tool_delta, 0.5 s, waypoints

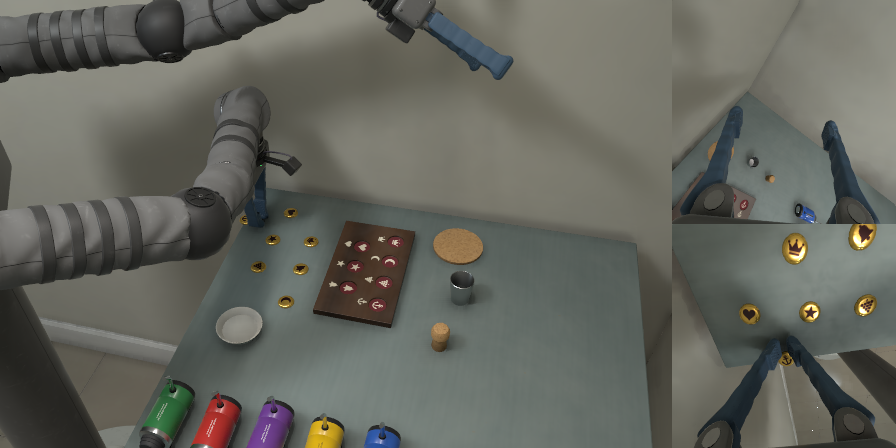R -188 910 1006, 0 100 0, -25 0 -97, 10. L 205 505 881, 81 54 -21, 5 -43 -90, 124. Camera 1724, -2 68 73, 100 3 0

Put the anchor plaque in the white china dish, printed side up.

R476500484500475501530 L500500500
